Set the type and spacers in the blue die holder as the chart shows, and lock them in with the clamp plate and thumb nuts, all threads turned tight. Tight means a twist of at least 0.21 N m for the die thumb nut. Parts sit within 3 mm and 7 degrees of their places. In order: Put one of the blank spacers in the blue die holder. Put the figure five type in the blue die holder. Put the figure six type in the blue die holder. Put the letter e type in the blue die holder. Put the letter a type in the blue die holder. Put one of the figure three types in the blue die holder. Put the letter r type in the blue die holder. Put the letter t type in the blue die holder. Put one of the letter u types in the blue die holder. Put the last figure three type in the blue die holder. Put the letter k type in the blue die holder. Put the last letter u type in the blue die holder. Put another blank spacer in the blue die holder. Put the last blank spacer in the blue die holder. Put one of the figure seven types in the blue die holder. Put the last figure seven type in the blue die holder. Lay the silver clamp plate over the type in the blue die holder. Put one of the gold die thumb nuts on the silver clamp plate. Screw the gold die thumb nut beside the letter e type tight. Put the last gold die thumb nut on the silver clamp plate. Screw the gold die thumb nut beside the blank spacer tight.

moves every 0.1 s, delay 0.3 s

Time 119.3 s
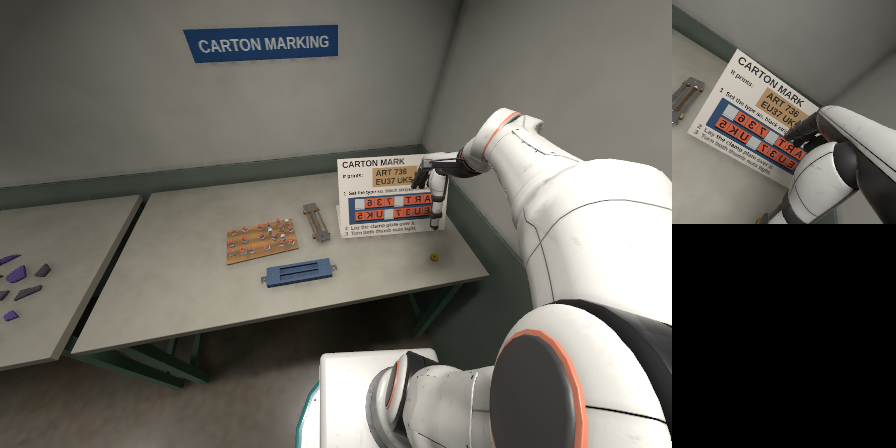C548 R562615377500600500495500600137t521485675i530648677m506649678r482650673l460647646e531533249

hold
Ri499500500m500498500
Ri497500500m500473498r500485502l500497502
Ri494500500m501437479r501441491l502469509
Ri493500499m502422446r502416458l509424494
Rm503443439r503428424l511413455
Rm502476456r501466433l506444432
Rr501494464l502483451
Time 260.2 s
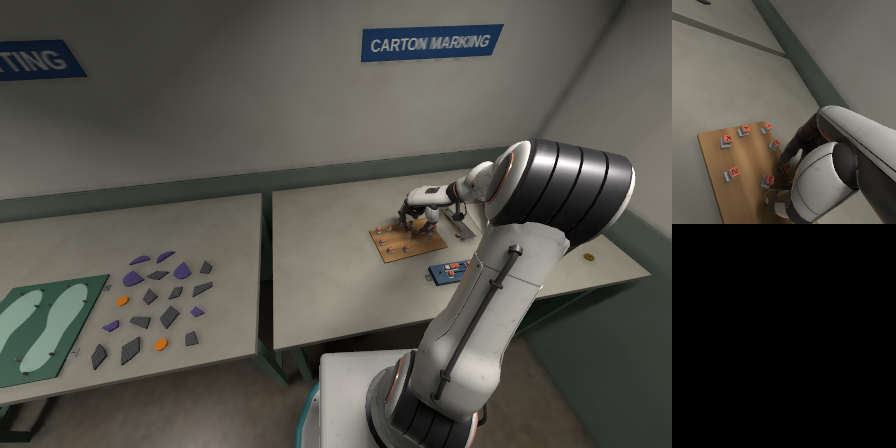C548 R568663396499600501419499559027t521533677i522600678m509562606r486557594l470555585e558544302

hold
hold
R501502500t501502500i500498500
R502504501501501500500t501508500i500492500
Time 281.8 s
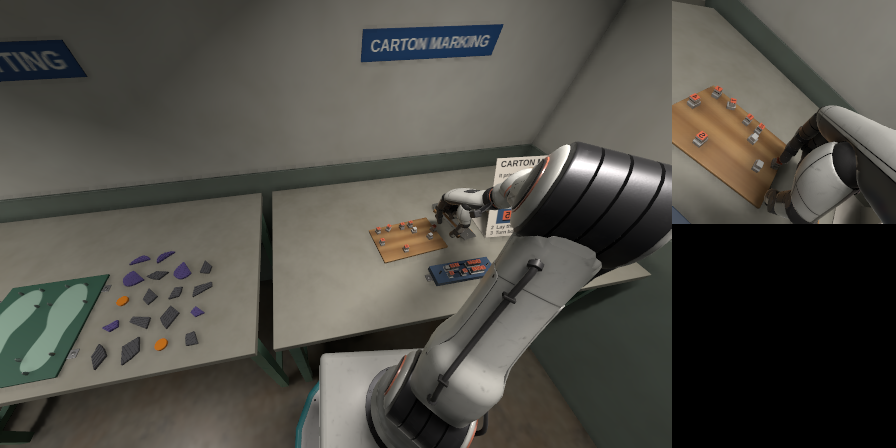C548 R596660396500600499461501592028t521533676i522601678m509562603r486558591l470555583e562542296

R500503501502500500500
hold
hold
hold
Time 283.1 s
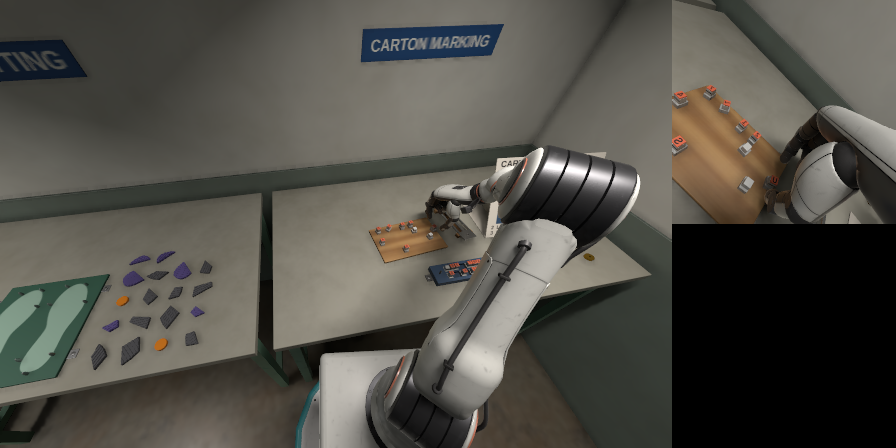C548 R594665406499600501453499588028t521533676i522601678m509562605r486557593l470555584e566547304

R500505499t500499500i500497499m500499500
R500507499t500498500i500499500m500499500
R499508499501501500500t500503500i500495500m500500499r500500499
R499507499t501507499i501492499m500500496r500500496l501501497
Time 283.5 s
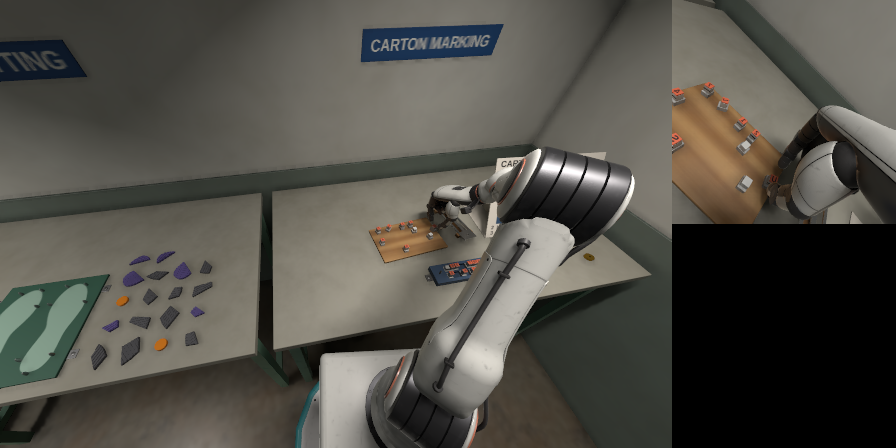C548 R594667407499600501453499588012t522543676i522590678m509562605r486557593l470555584e567549306

R500504499t500504500i499500500m500501501r500500501l501500501
R500502499i500499500m500500501r500500501l500500501
Rt499498501i499501501m500500503r500500503
Rt499503501i500497501
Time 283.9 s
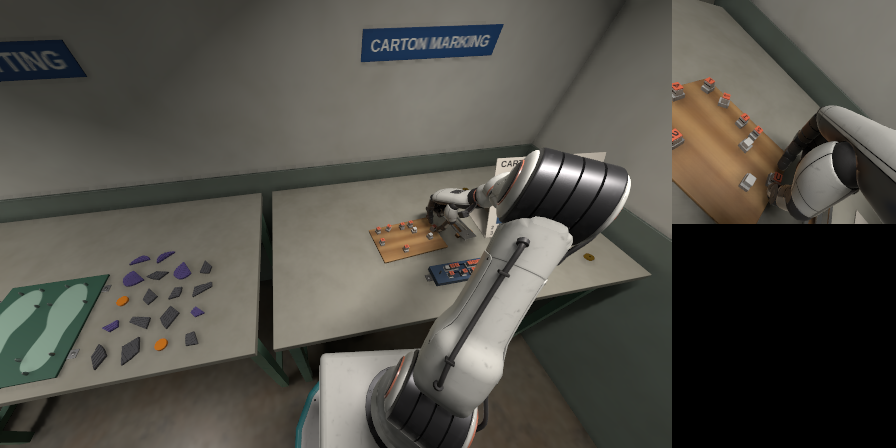C548 R594671407499600501454498589007t522545676i523584677m509562603r486557591l470556583e567550307

Ri500496500
Rt500506500i501494500
Rt500506500i501494500
Rt500506500i500495500
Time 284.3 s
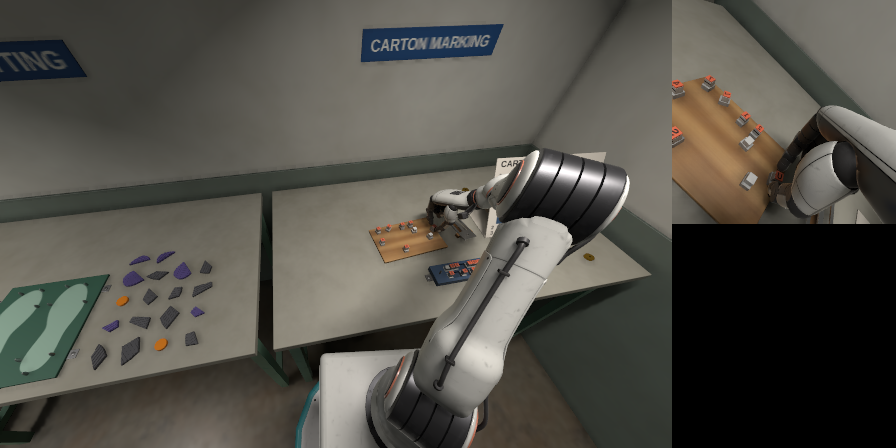C548 R594672407499600501454498589008t521545677i522585678m509562605r486557594l469556585e567550307

Rt500503499i500497499
Rt501506497i501494497m500500497r500500497l501500498
Rt501510496i502490496m500499495r500500496l501501496
Rr500500496
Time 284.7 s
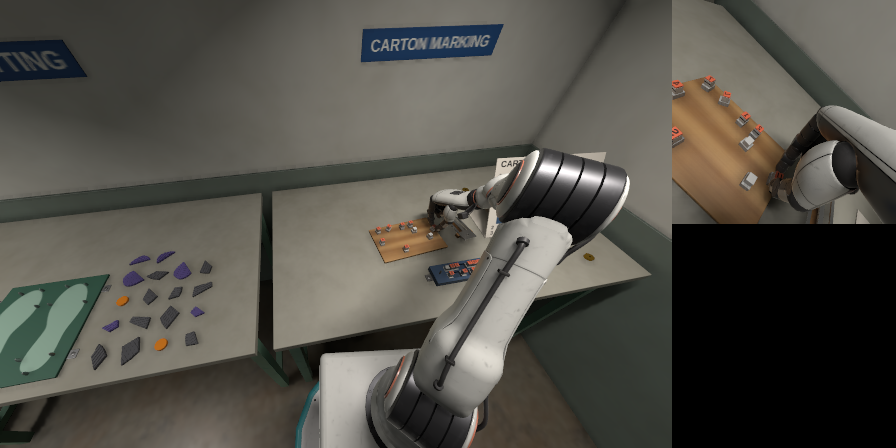C548 R594672407499600501454498589000t521550678i523581679m509562606r486557594l469556585e567550307

R500493499m500500495r500500496l501501496
R500486498m500500495r499500496l501501497
R502476494500501500500r499500496l501501497
R505471486500503500500m500500496r500501496l500501497
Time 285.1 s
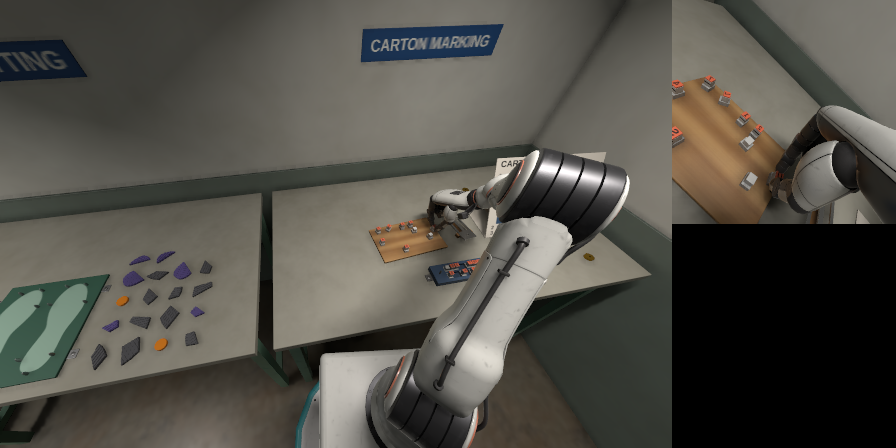C548 R594672407499600501454498589000t521550676i523580678m509561601r486557590l470556581e567550307

R511473470500507500500m500500496r500501496l500500497
R517480455500510500500m500500496r500501496l500500497
R521487448500511501500m500500496r500501496l500501497
R521493447499511501500
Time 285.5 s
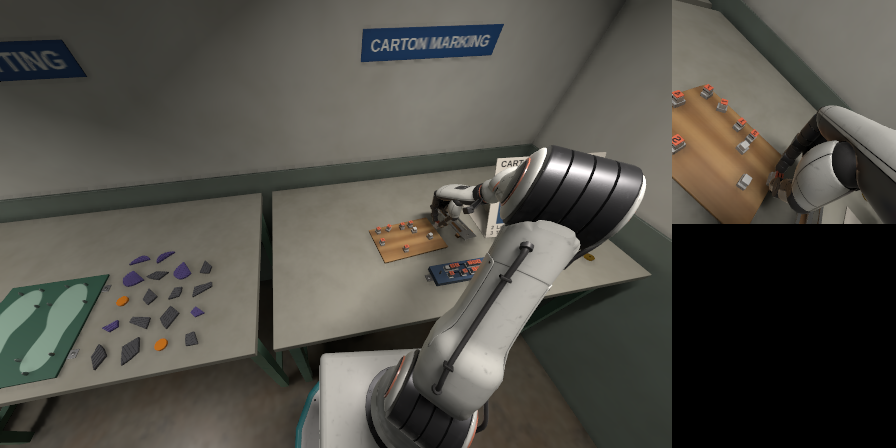C548 R596663404499600502456498590000t521550676i523580678m509561596r486558586l470558577e565546302

R521499447498510500500m500501497r499502498l500501498
R521503448498510500500
R520507450499510500500t502510497m500502498r499502499
R516510458499509500500
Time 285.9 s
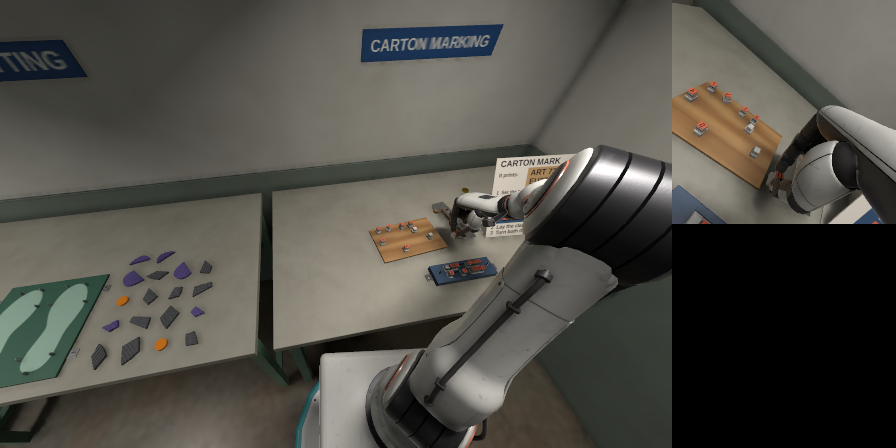C548 R606656380499600503473497596000t521550676i523580678m509562591r486559581l469559573e559537284

R511512471498507500500
R506512484498504500500
R503508494
hold
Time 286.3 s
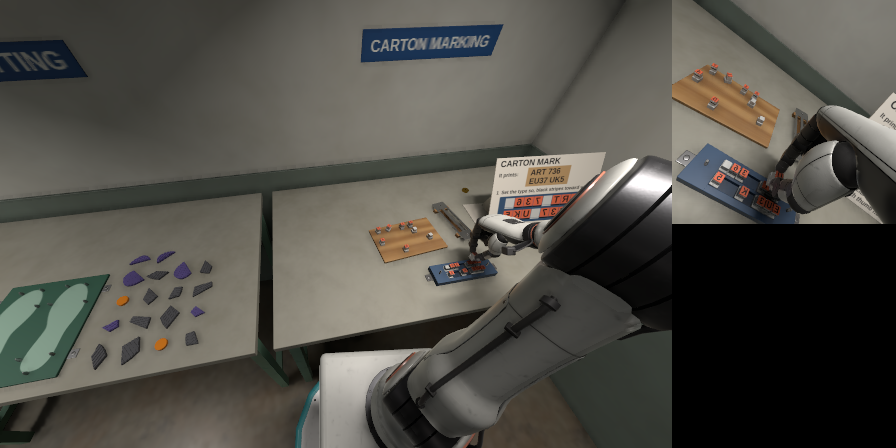C547 R613659362499600504486496599000t522551676i523580678m509564589r485560580l469559573e557535278

hold
hold
hold
R499500500
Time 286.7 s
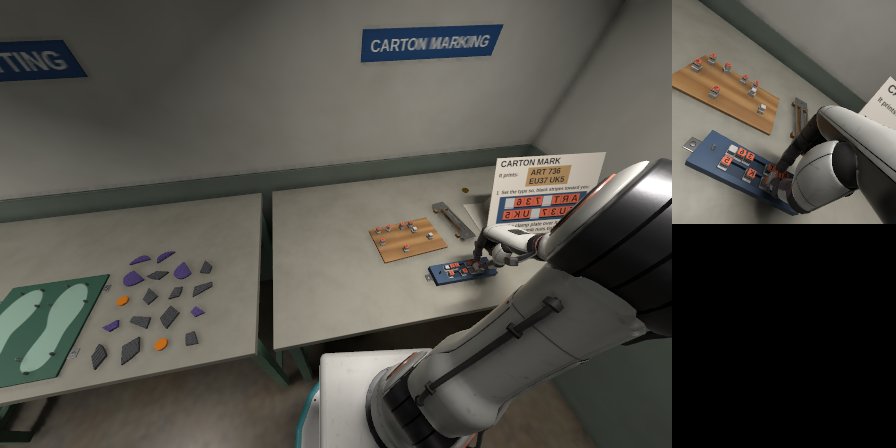C548 R615662358499600502490498599000t522551676i523580678m509564589r485561580l469559572e558535277

hold
R499500500
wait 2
R498500500
R496501499
R495501498501500500500
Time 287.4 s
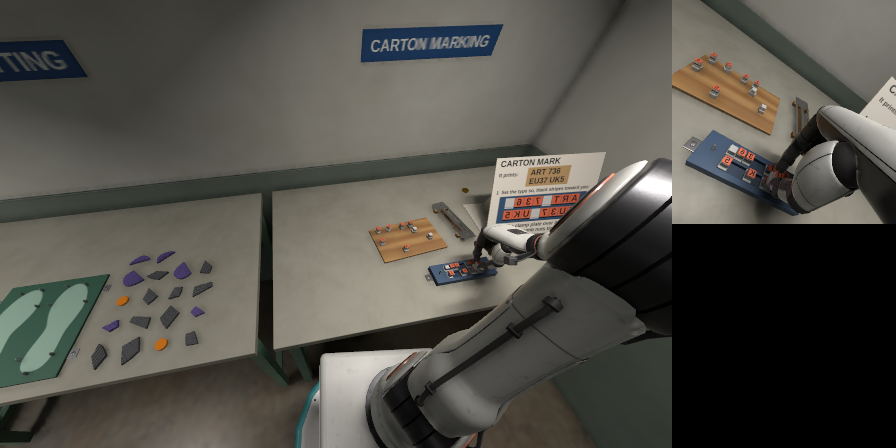C548 R615663358499600502490498599000t522551676i523580678m509564589r485561580l469559572e558535277

R494501498
R494502499501499499500
R494502499
R494502498
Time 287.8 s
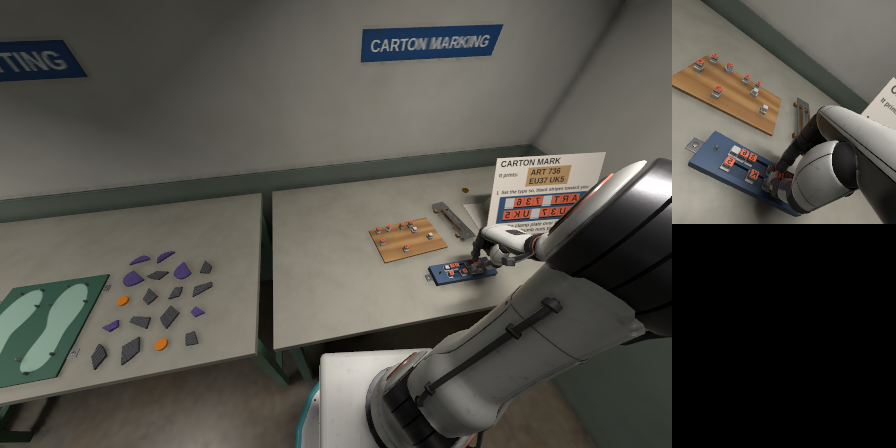C548 R614663358499600502490498599000t522551676i523580678m509564589r485561580l469559572e557535277

R495501498
R496502499501500500500
R497504500
R499505499
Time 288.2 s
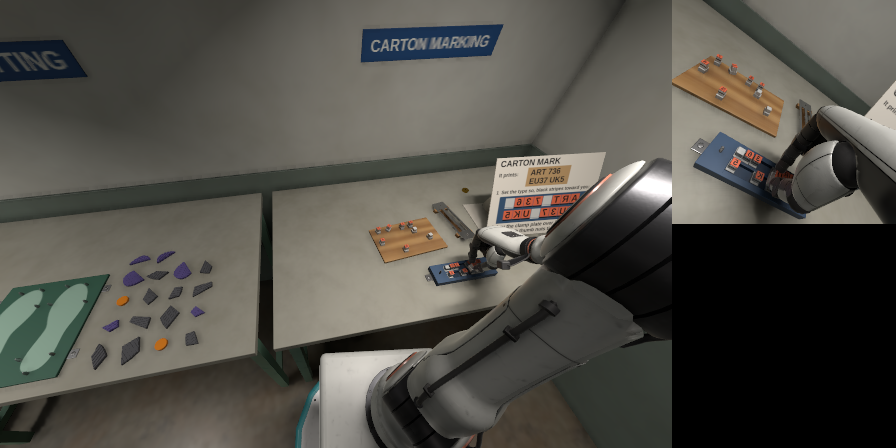C548 R611664357500600503489497599000t522551676i523580678m509564589r485561580l469559572e556535276

R500505500
R500505500
R499505500
R499504499
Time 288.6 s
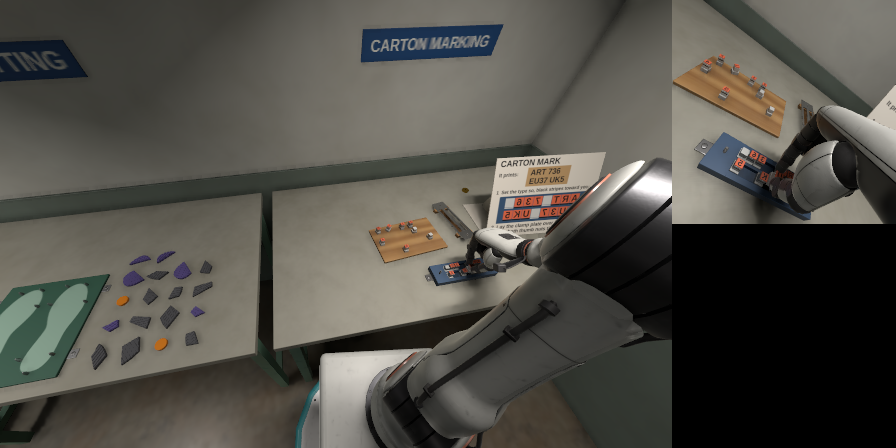C548 R610666357500600504489496599000t522551676i523580678m509564589r485561580l469559572e556535277

R500503500
R501503501
R501503502
R500503501
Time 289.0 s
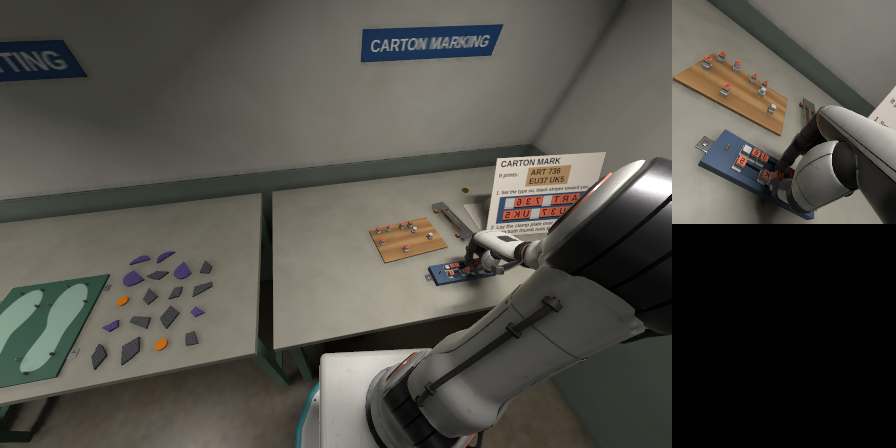C548 R610668357500600504489496599000t522551676i523580678m509564589r485561580l469559572e558535278

R499503499
R499503499
R499502499
R497501499
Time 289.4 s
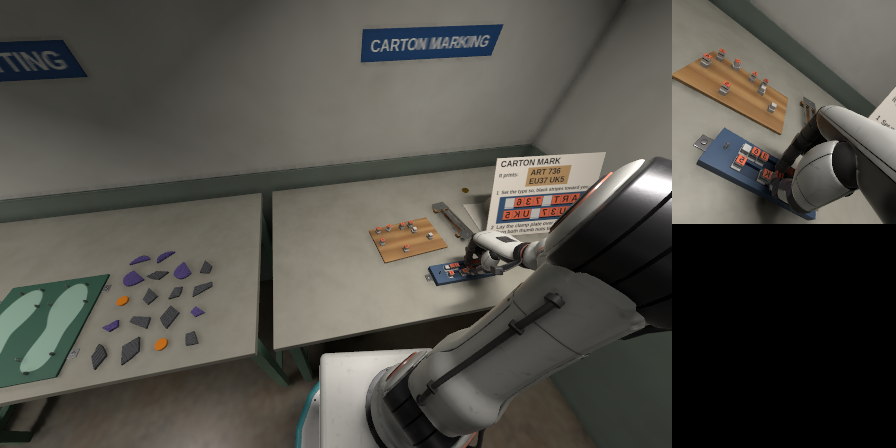C548 R611670358500600504489496599000t522551676i523580678m509564589r485561580l469559572e559536279

R494500499
R493499499
R494499498
R494500498
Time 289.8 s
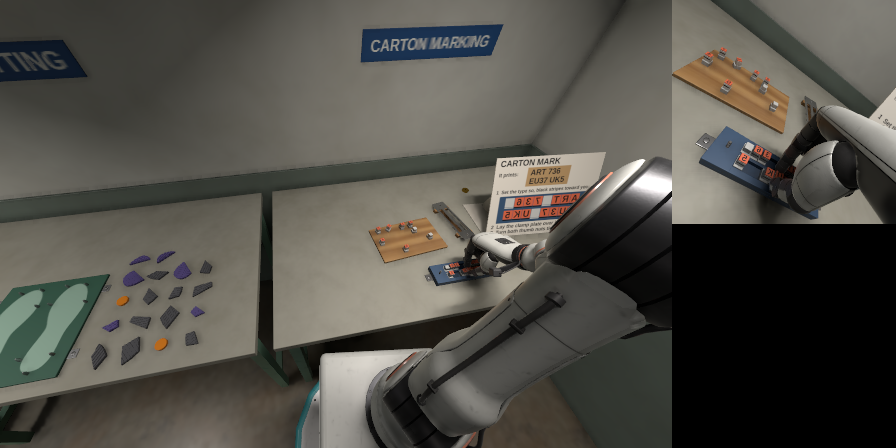C548 R610671358500600504489496599000t522551676i523580678m509564589r485561580l469559572e559536279

R494500499
R495499500
hold
R498500499
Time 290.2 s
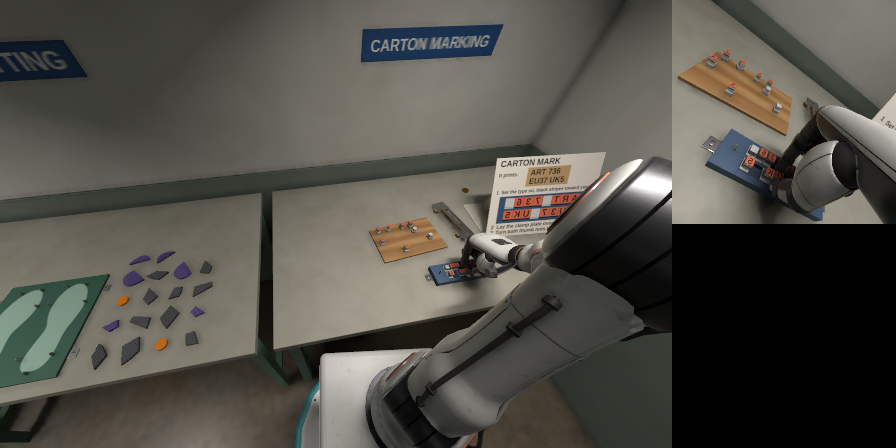C548 R608671357500600504489496599000t522551676i523580678m509564589r485561580l469559572e558535278

R499501499
hold
R500500500t501505499i501494498
Rt500501500i500499500
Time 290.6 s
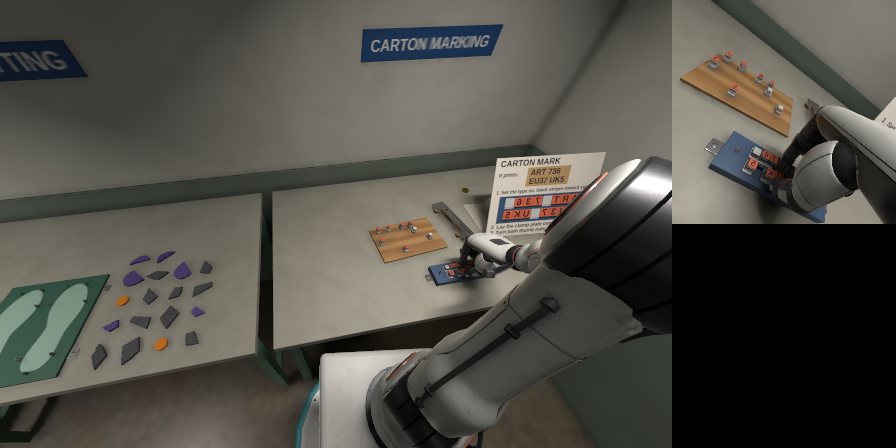C548 R606671357500600504489496599000t522551676i523580678m509564589r485561580l469559572e557535278

Rt500499500i500501500
Rt500499500i500502500
Rt500498500i500502500
Ri499502500
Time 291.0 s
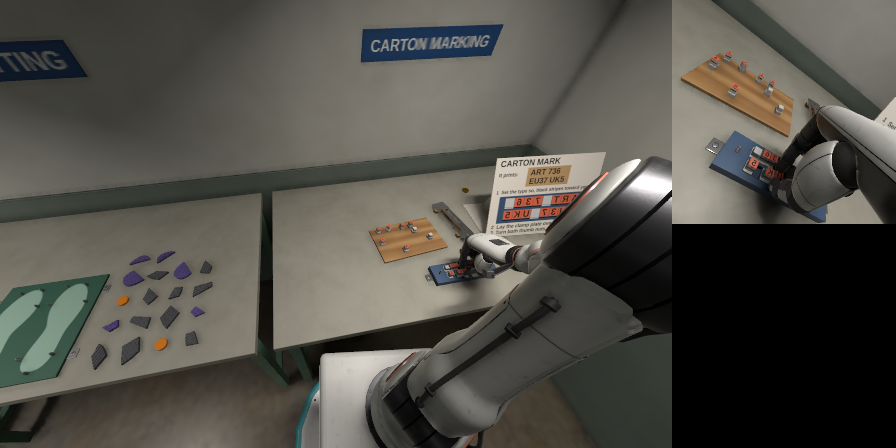C548 R606671357500600504489496599001t522550677i523580678m509564589r485561580l469559572e557535278

hold
Ri499503500m500498504r500499502l501498503
Rm500499506r501495505l501496504
Rm499499511r501497508l500498507
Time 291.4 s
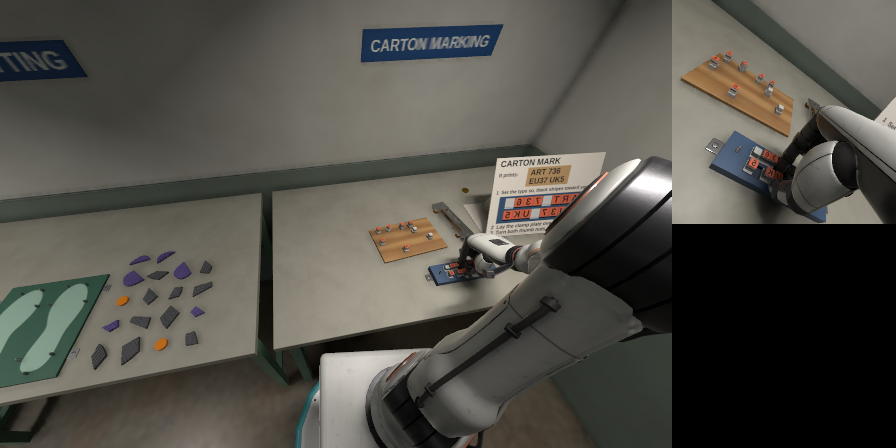C548 R606671357500600504489496599005t521548677i523582678m509564589r485561580l469559572e557535278

Rm499499509r501499505l500499505
Rm499501506r500500504l501500503
Rm500500503r499500503l501500502
Rm500500503l501500502
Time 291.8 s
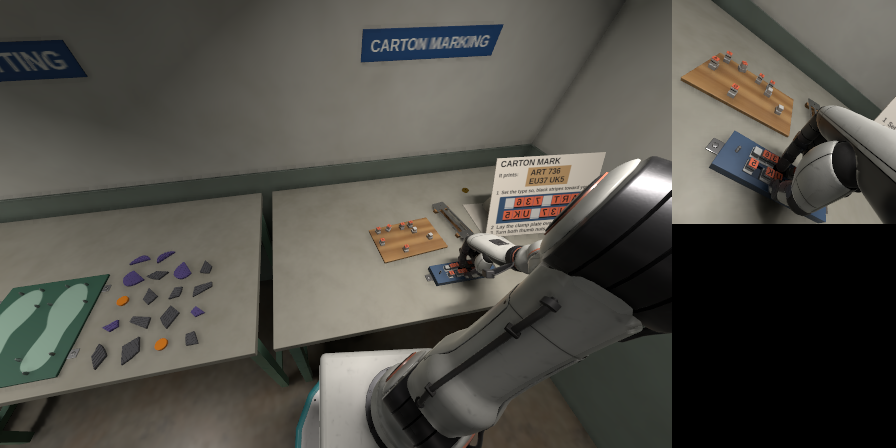C548 R606671357500600504489496599005t521547677i522585678m509562595r486557585l469556577e557535278

Rm500500503r500500503l500500502
R499497500m500500503r500500503l500500503
R499492500r500500503
R498484504500499500500t500496500i499504500l501500502
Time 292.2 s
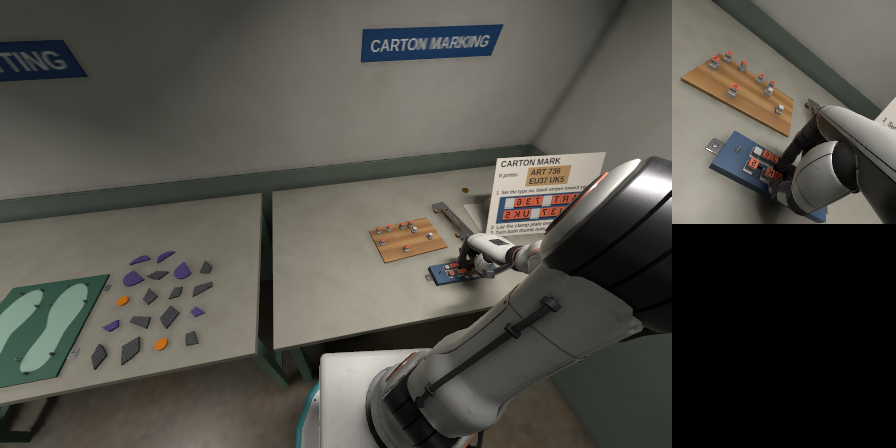C548 R606671357500600504489496599005t521547677i522585678m509562602r486557590l470556581e557535278

R493474514500497500500t500490500i499510500
R487471527499495500500t500486500i499514500r500500501
R481477540499494500500
R478487548499493500500
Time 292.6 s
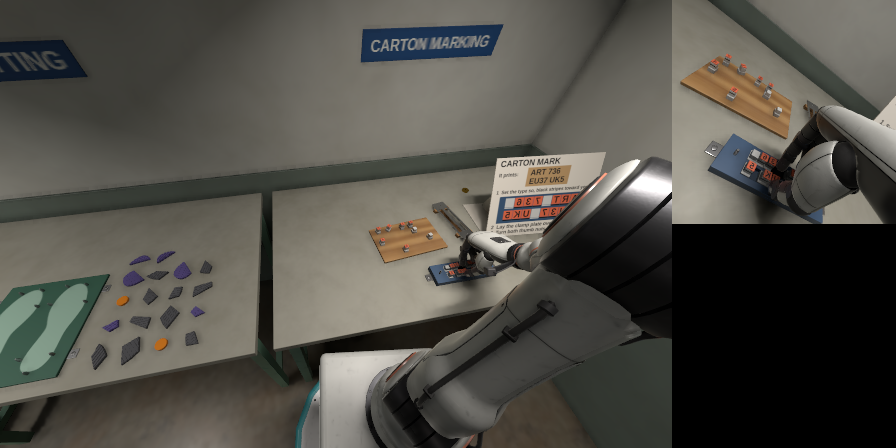C547 R606668358500600504488496599006t521547677i522586678m509562605r486557593l469556584e555534276

R476495553499493500500
R476503551500493501500
R478510545501494501500
R483514535501495500500
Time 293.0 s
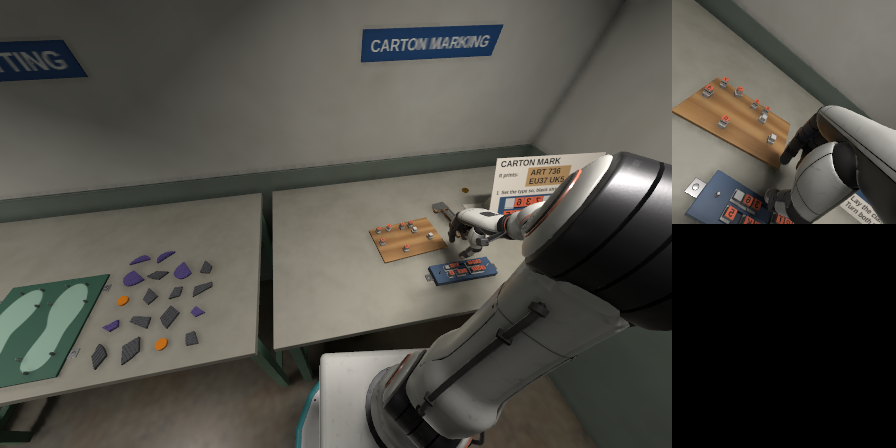C547 R597658376500600502478498598027t521533677i521599678m509562606r486557594l470556584e554535282

R490515522501497500500
R495512510502498500500
R498506502
hold
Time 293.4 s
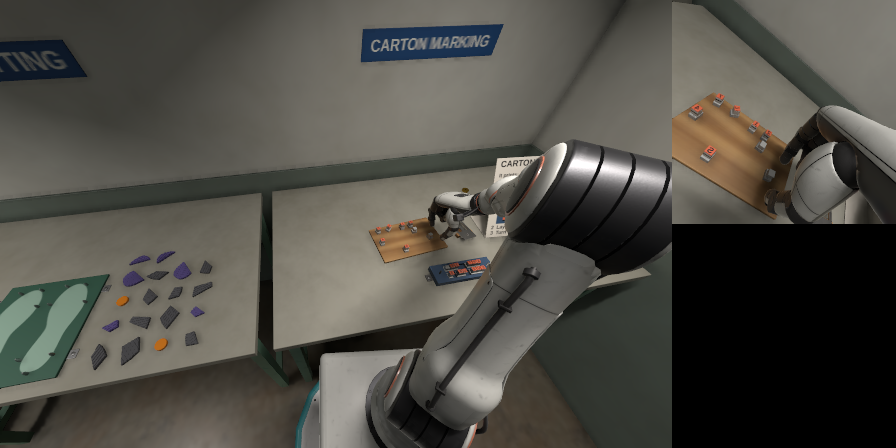C548 R589662393500600500470500595027t521533677i521600678m509562606r486557594l470556584e557539292

hold
R500500499
R501501500t500505500i500494500
R503503502500501500500t500511500i500489500
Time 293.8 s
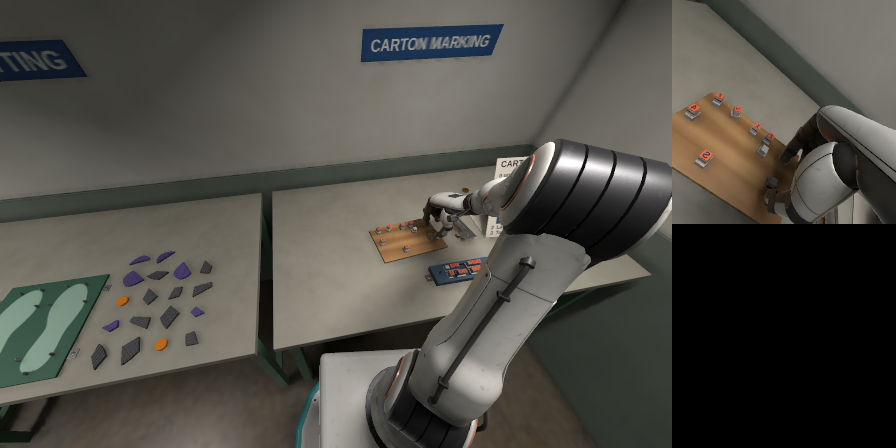C548 R588665396500600501468499595027t521533677i521600678m509562606r486557594l470556584e558540295

R504504504t500503499i500496499
R502504502500501501500t500501500i500497500
R500505500t500503500i500497500
R499507499t500502500
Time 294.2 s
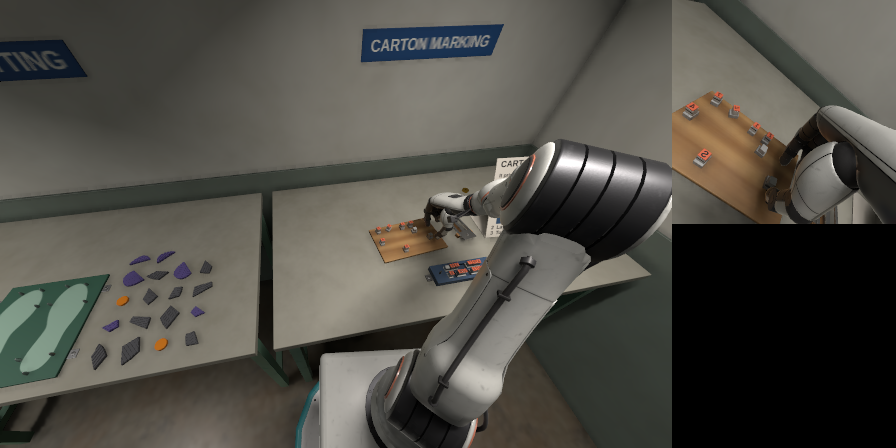C548 R588666396500600501469499595020t521537677i522595679m509562605r486557594l470556584e559541296

R499509499t500504500
R500509499i500497499
R500508499t500505499i500494498m500500498r500500498l500500499
R500506499t500502500i500499500m499500500r500501500l500500501
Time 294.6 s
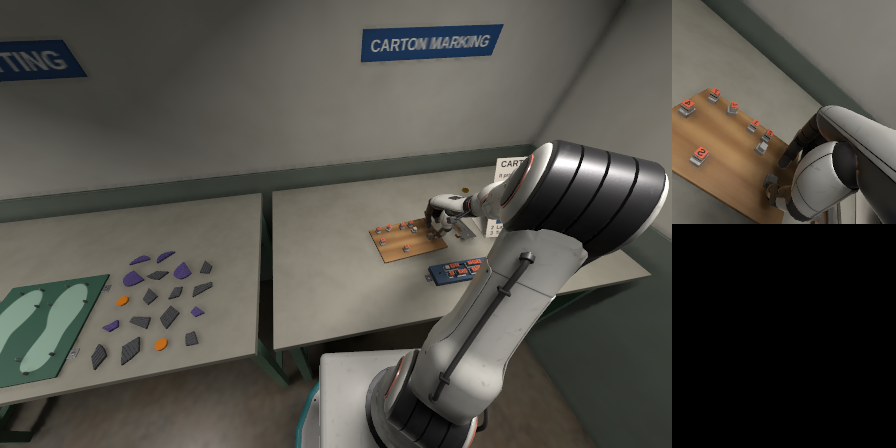C548 R589669397499600501470499595014t521541677i522590678m509562605r486557594l470556584e560542297

R500503499i500499500m499500500r500500499l500499500
Rt500498501i500502501m500500501r500500501l500500501
Rt500504500i500496500
R499499500
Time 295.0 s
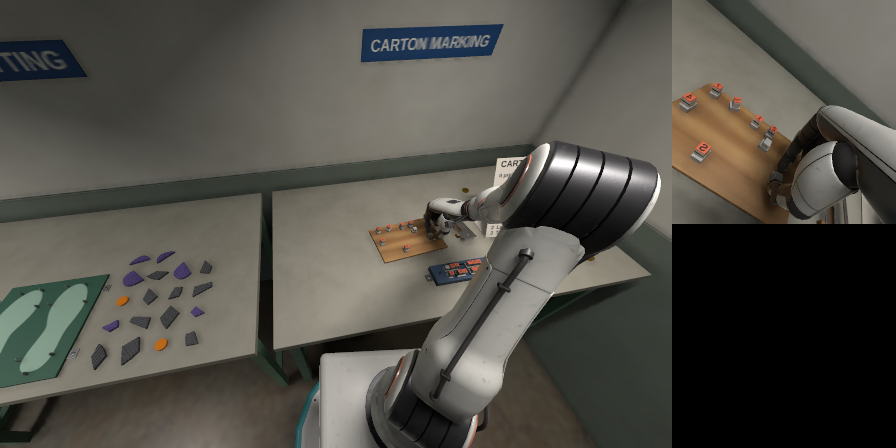C548 R589673397499600501470499595008t521545676i522585677m509562604r486557593l470556584e561543299

Rt500505500i500495500
Rt500504500i501496500
Rt500504500i501496500
Rt500501500i501495500
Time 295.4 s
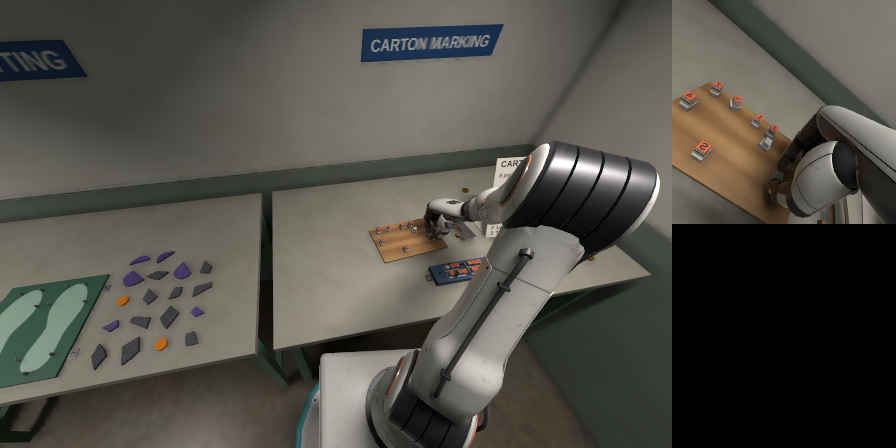C548 R589673397499600501470499595005t522547676i522584678m509562605r486557594l469556585e561543299

Rt500502499i500497499l501500499
Rt500506498i500494498m500500497r500500497l501500497
Rt501511497i501492497m500500495r500500496l501501496
Rr500500496
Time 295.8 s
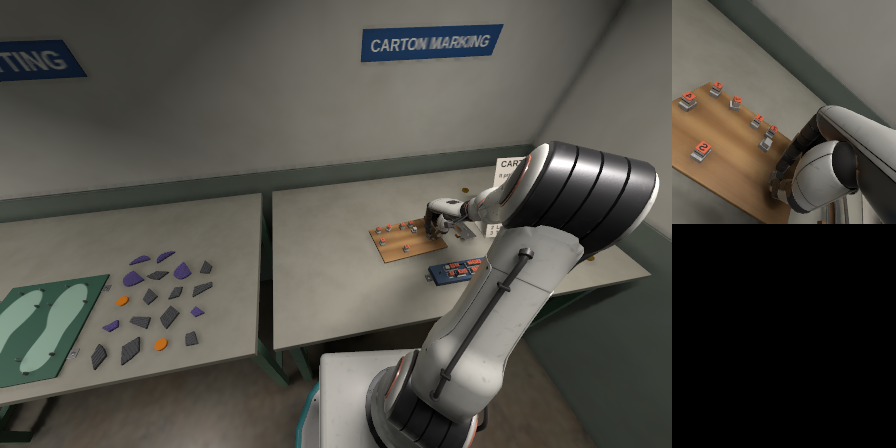C548 R589673397499600501470499595001t522549677i523581679m509562605r486557594l469556585e561543299

R500497499t501510497i502491497m500500495r500500496l501501496
R500490499m500500496r500500496
R502481496m500500496r500500496l501501497
R506471489500502499500m500500496r500501496l500501497
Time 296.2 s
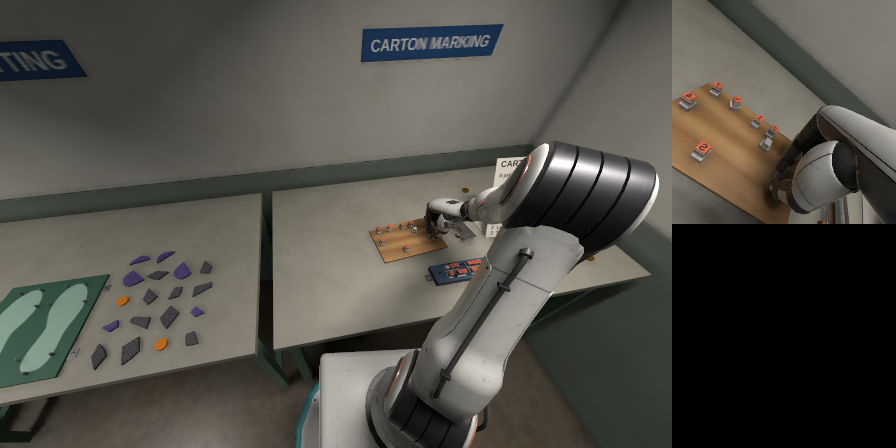C548 R589673397499600501470499595000t522550676i523580678m509562601r486557590l470556581e561543299

R513469478500504500500m500500496r500501496l500501497
R524474462500506500500m500500496r500501496l500501497
R532484450500507501500m500500496r499501496l500501497
R535493445500507501500
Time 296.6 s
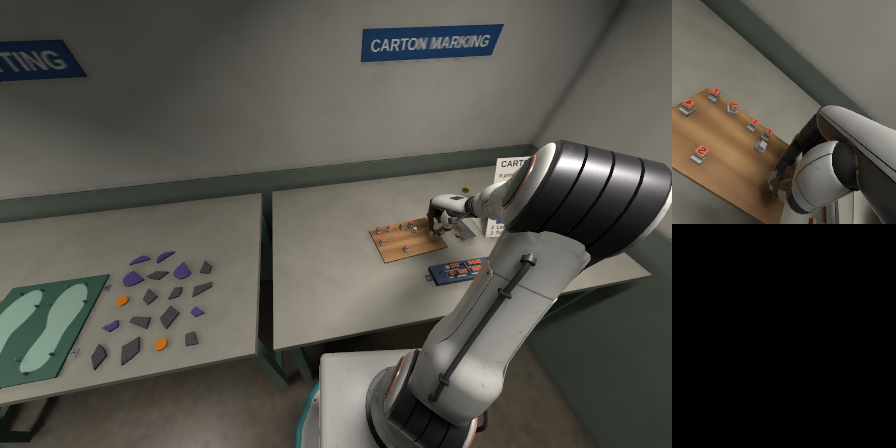C548 R590666395499600501471499596000t522550676i523580678m509562596r486557586l470557577e559541295

R534500446499507501500m500501497r499502498l500501498
R532507450498507500500
R525511460498506500500
R516514474498504500500m500501499r500502499
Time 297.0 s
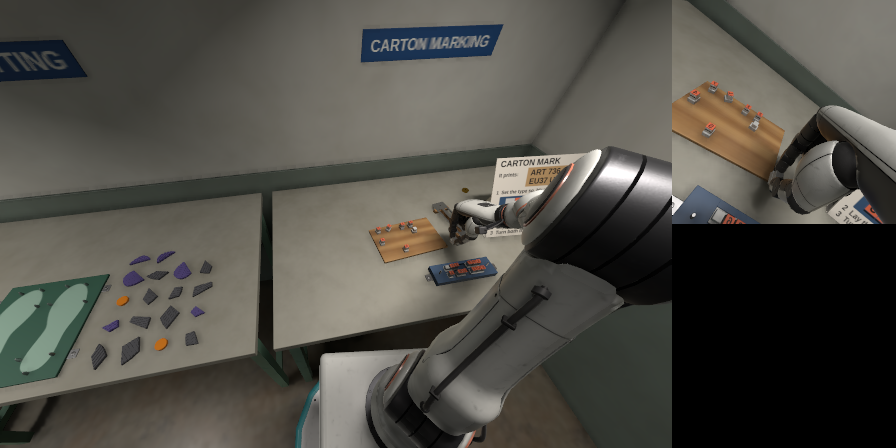C548 R605658373499600504482496598000t522550676i524580678m509563591r486558581l469559573e556535279

R508513486498502500500
R502508495
hold
hold
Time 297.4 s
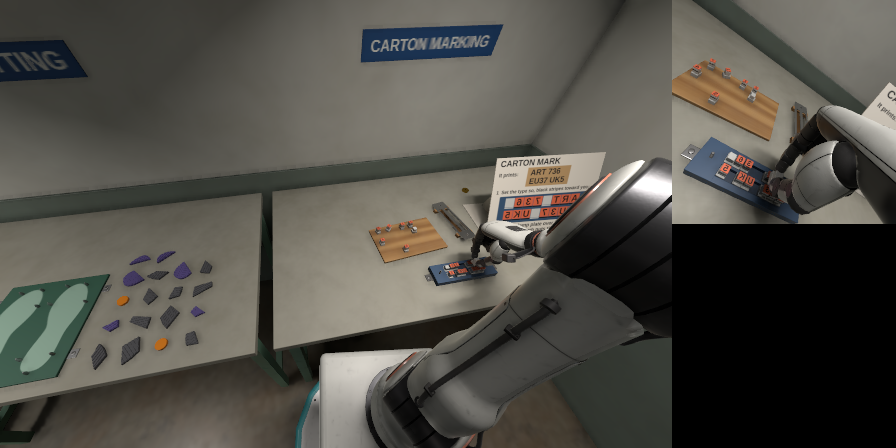C547 R614661360499600504490496599000t522550676i524580678m509564589r486560580l469560572e557535277

hold
R498500499
R496501499500501499500
R495502499
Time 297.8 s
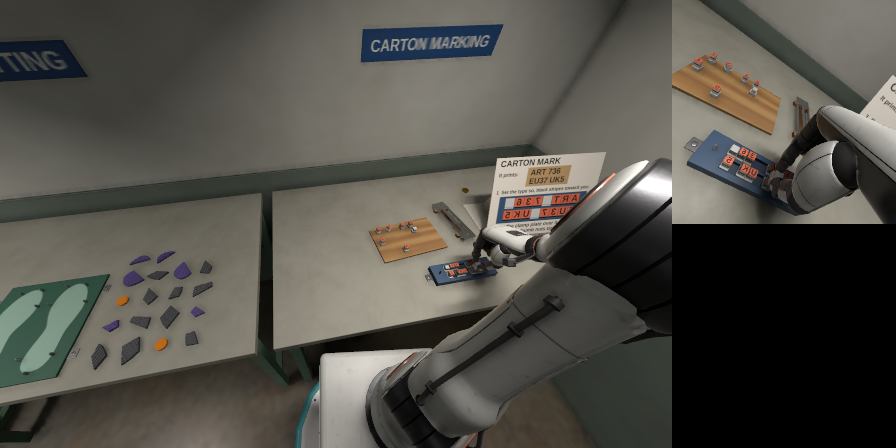C548 R615664358498600502490498599000t522550676i524580678m509564589r486561579l469560572e558535278

R494502499501501500500
R494503499
R495503499500501500500
R495502499500502500500
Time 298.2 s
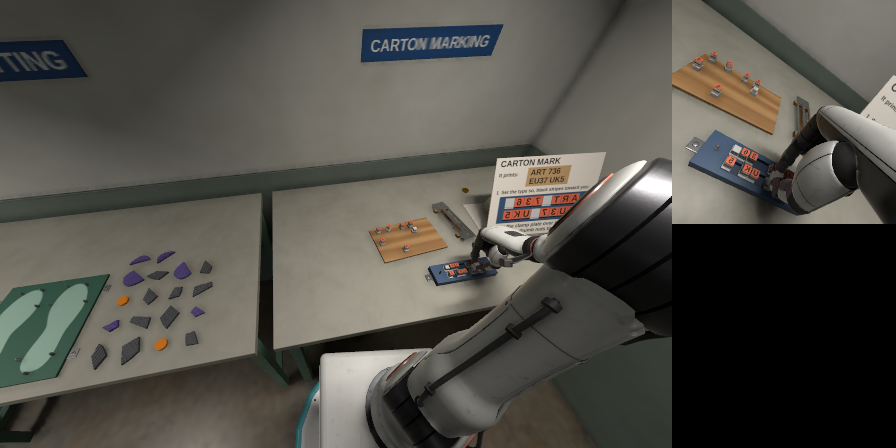C548 R614664358499600502491498600000t522550676i524580678m509564589r486561579l469560572e557535277

R495503499
R497504499
R499505500501500500500
R500505500t502509498
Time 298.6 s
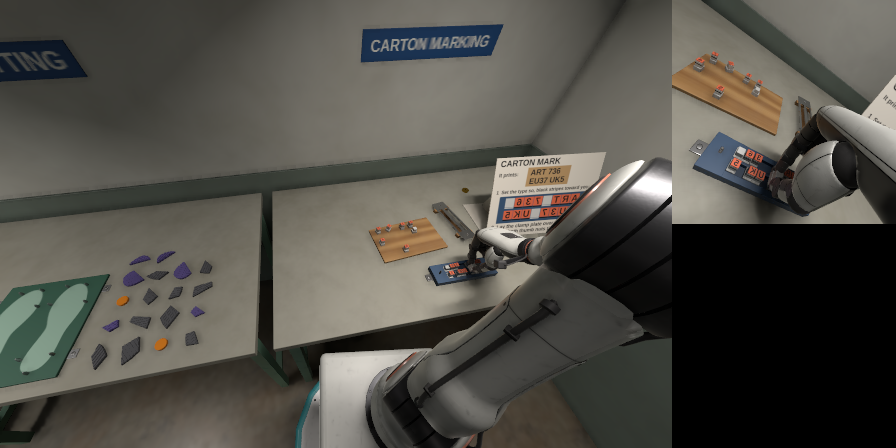C548 R611666358499600503493497600000t522550676i524580678m509564589r486561579l469560572e556535277

R500505500
R500505499
R498504499
R496501499
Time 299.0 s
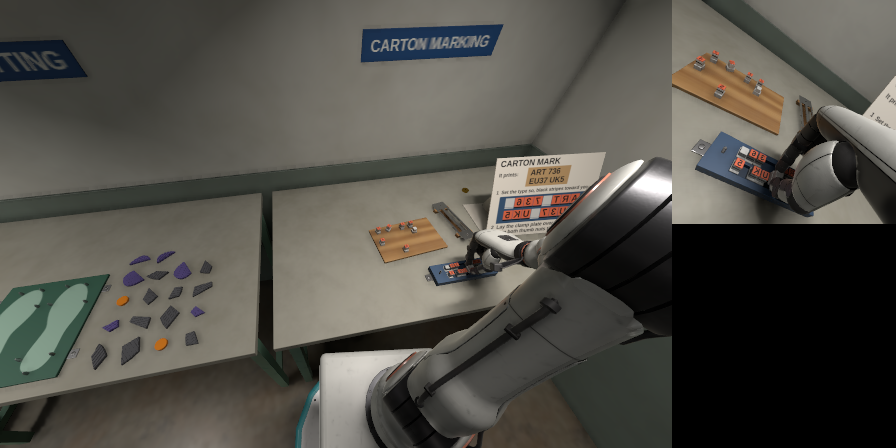C548 R611668358499600503493496600000t522550676i524580678m509564589r486561579l469560572e557535277

R494499499
R494499499
R494500499
R494500499
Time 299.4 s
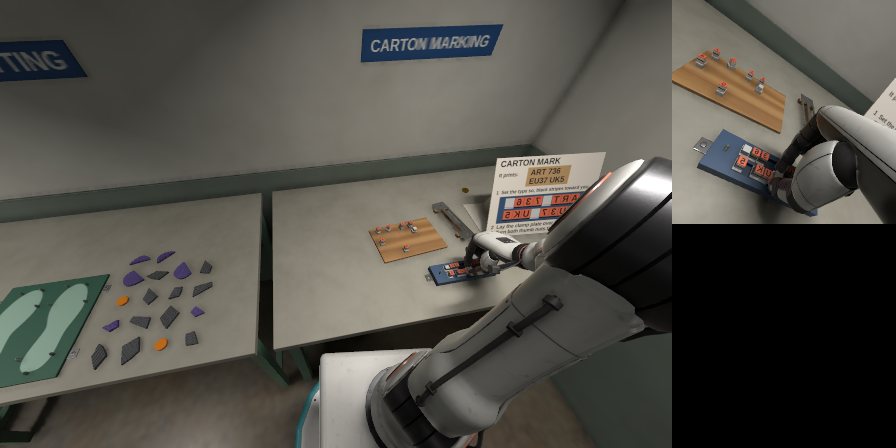C548 R610670357499600504493496600000t522550677i524580678m509564589r486561579l469560572e558535278

R494499498
R494499498
hold
hold
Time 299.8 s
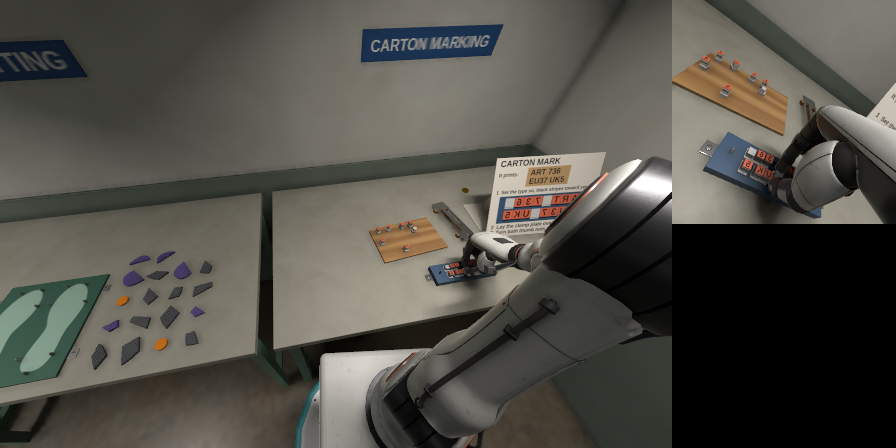C548 R608670357499600504493496600000t522550677i524580678m509564589r486561579l469560572e556535277

R502500501
R503500501
R502500500
R500500499
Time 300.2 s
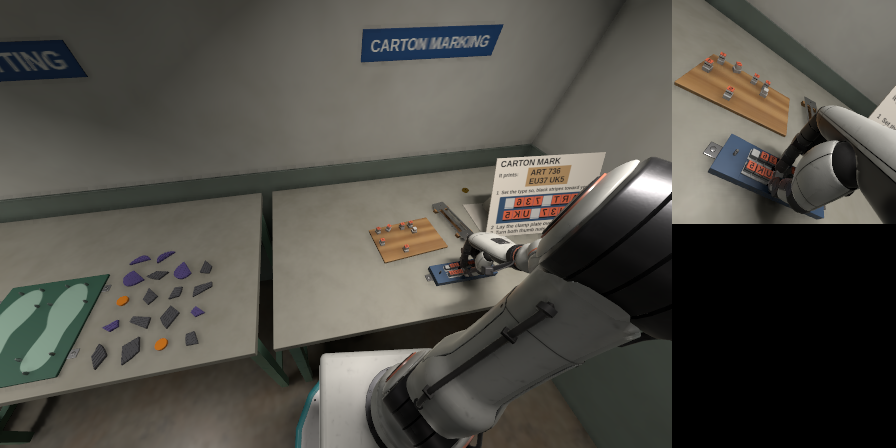C548 R606669357499600504493496600000t522550677i524580678m509564589r486561579l469560572e555534276

R500502500
R501504501
R500504500
R499503499
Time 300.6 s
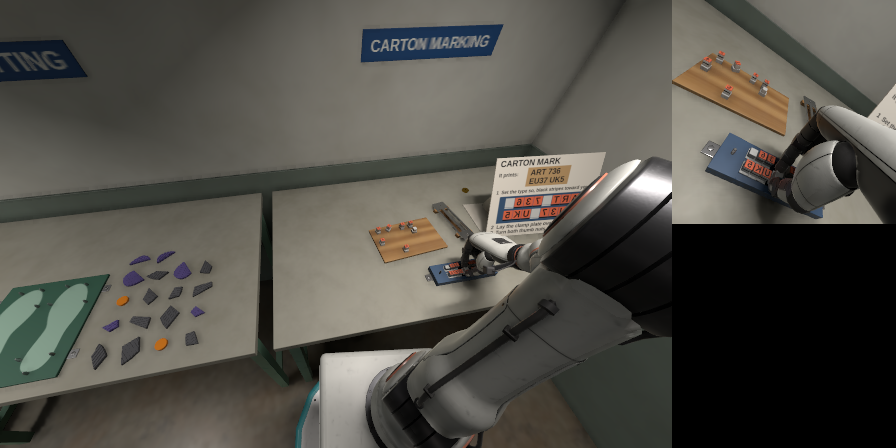C548 R607670357499600504493496600000t522550677i524580678m509564589r486561579l469560572e556535277

R497501499
R496500499
hold
hold
